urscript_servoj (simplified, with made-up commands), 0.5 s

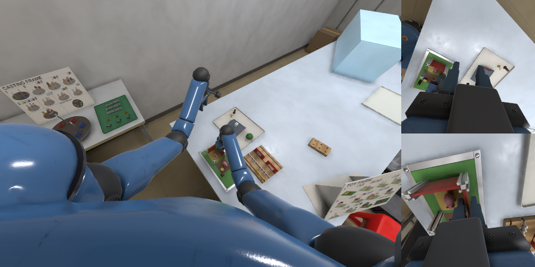R joints -23 18 75 0 -93 -24, 507 -33 65, -1 1 -100, 73 -68 -1, 14. L joints -8 39 81 0 -113 79, 653 130 293, 12 -2 -99, 94 -33 12, 36. Torso joints 731. Base. Camera 98 15 893, 51 12 -85, 23 -97 0
right: servoj([-0.4007, 0.3096, 1.3055, 0.0086, -1.6169, -0.4206])
right: rq_move(217)
left: servoj([-0.1472, 0.6880, 1.4067, 0.0017, -1.9735, 1.3839])
left: rq_move(156)
set_torso([0.731])
set_base([0.000, 0.000, 0.0000])

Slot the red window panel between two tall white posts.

right: servoj([-0.3996, 0.3074, 1.3503, 0.0089, -1.6592, -0.4213])
left: servoj([-0.1474, 0.6878, 1.4075, 0.0017, -1.9739, 1.3840])
set_base([0.000, 0.000, -0.0003])
